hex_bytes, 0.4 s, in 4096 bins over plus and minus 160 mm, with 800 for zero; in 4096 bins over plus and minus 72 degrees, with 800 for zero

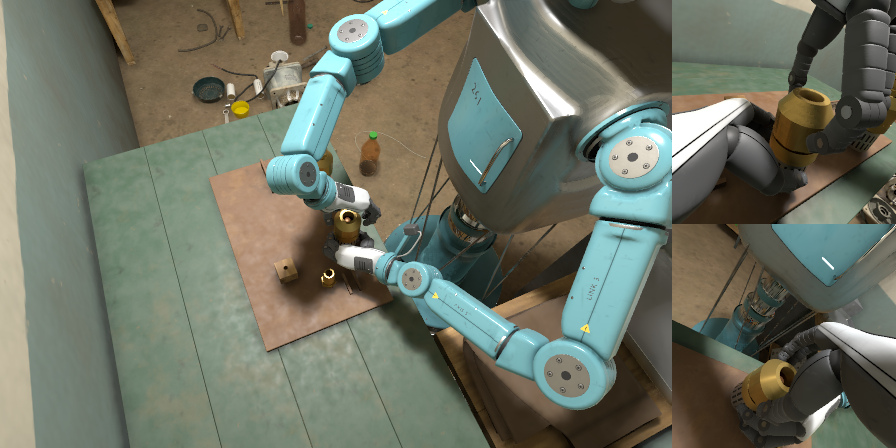R 50 768 429, 1 100 0, 99 0 11, 61, tips 15 9 125, 24 84 125, 7 85 126. L 49 838 425, -14 59 79, 98 0 18, 42, tips 15 -17 124, 21 -74 125, 4 -75 125. Base. Camera 1664, 3 88 48, 100 -3 0

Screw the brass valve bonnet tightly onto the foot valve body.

8068018077FA7FC8099908048838008017C28008007C18008018058008098007F9B6F800800800800800800800800800800800800
